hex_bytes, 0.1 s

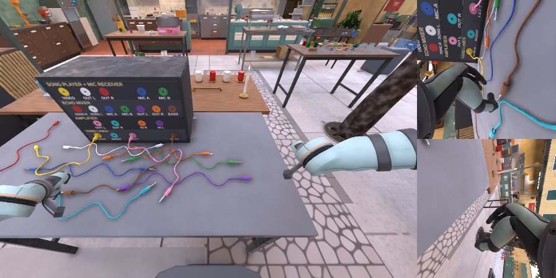R 332 407 305, 53 85 7, -4 -6 100, 14, tips 14 21 90, 14 58 91, 5 37 62. L -529 480 228, -53 85 5, -1 5 -100, 14, tips 14 -21 90, 14 -58 91, 5 -36 63. Base. Head 0 35. Camera 525, 0 71 71, 100 0 0

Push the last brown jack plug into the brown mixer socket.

7FD7FE802800800800D3180080080080080080080080080084C80487880C80381BD5D800800800800800800800800800800800800800800
